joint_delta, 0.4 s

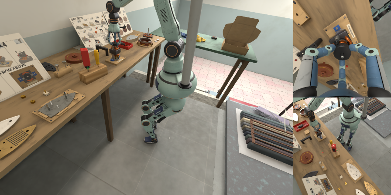R joints 25 14 101 5 56 -123, 413 -191 979, 0 0 -100, -9 100 0, 40, tips 0 -27 146, 24 14 146, -24 14 146. Torso joints 219. Base. Camera 193 950 1412, -7 -75 -66, -99 0 10

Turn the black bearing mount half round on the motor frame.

R499503503500495501485t500513495i482489492m518490492 B500500500
